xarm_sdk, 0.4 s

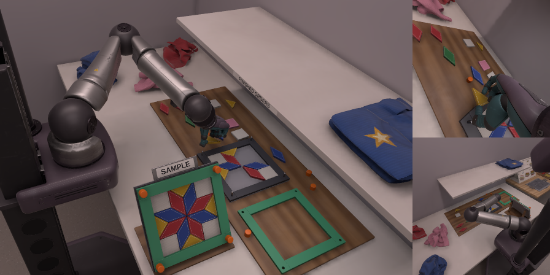R 479 5 51, -1 1 -100, 87 49 0, 17, tips 17 24 107, 17 68 108, 7 43 65, -10 41 58, -22 40 53. Base. Camera -6 -810 851, 38 67 -64, 89 -45 7
arm.set_servo_cartesian([479.4, 4.6, 50.8, -180.0, -0.7, 119.0])
arm.set_gripper_position(149)
arm.move_thumb(17.3, 24.0, 106.9)
arm.move_index(17.4, 68.1, 108.3)
arm.move_middle(6.5, 43.4, 65.3)
arm.move_ring(-10.1, 41.1, 58.2)
arm.move_little(-21.6, 40.3, 52.7)
base.move(0.0, 0.0, 0.0)

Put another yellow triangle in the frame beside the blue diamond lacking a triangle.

arm.set_servo_cartesian([559.6, -69.0, 50.9, -179.9, -1.4, 101.0])
arm.set_gripper_position(18)
arm.move_thumb(17.0, 27.1, 105.7)
arm.move_index(18.1, 64.0, 106.6)
arm.move_middle(6.5, 43.4, 64.8)
arm.move_ring(-10.2, 41.4, 57.7)
arm.move_little(-21.3, 40.4, 52.4)
base.move(-0.1, 0.1, 0.0)
